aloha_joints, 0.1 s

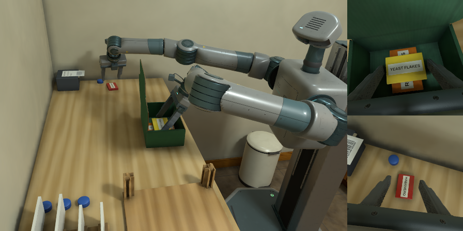R joints 97 17 -111 20 -101 81 -104, 874 -482 64, 17 -50 -85, -95 -32 0, 74. L joints 106 6 -103 108 71 -85 112, 608 -61 42, 53 7 -85, 13 -99 0, 114. Torso joints 522. Base. Camera 662 1001 711, -8 -86 -51, -100 6 7
[1.851, 0.097, -1.803, 1.883, 1.240, -1.485, 1.952, 0.89, 1.693, 0.291, -1.929, 0.348, -1.768, 1.417, -1.822, 0.58, 0.522, 0.000, 0.000, 0.000]

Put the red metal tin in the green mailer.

[1.856, 0.096, -1.810, 1.884, 1.242, -1.478, 1.955, 0.89, 1.692, 0.291, -1.929, 0.349, -1.768, 1.417, -1.821, 0.58, 0.522, 0.000, 0.000, 0.000]
